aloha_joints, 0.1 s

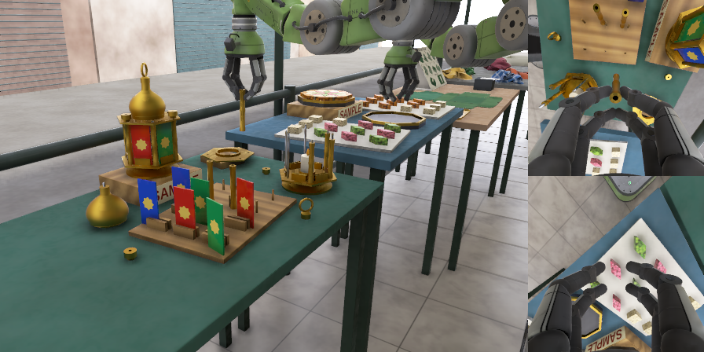R joints 40 -18 79 53 118 150 25, 391 -461 202, 0 0 -100, 61 79 0, 28, tips 19 -22 146, 18 22 146, -18 22 146, -18 -22 146. L joints -19 38 29 47 119 150 -32, 618 10 248, 0 -1 -100, 98 18 0, 7, tips 18 11 146, 18 -12 146, -18 -5 145, -18 5 145. Torso joints 790. Base. Camera -38 878 422, 54 -77 -34, -82 -57 0
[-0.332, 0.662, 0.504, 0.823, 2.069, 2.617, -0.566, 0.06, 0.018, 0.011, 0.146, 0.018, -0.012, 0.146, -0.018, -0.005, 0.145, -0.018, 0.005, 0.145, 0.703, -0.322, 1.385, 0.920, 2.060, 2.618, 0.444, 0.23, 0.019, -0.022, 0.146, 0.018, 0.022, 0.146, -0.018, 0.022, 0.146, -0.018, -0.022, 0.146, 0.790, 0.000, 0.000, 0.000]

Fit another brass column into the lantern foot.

[-0.420, 0.656, 0.521, 0.833, 2.018, 2.686, -0.446, 0.00, 0.018, -0.012, 0.133, 0.018, 0.021, 0.126, -0.018, 0.025, 0.125, -0.018, -0.026, 0.125, 0.702, -0.323, 1.385, 0.920, 2.060, 2.618, 0.445, 0.23, 0.018, -0.023, 0.146, 0.018, 0.023, 0.146, -0.018, 0.023, 0.146, -0.018, -0.022, 0.146, 0.790, 0.000, 0.000, 0.000]
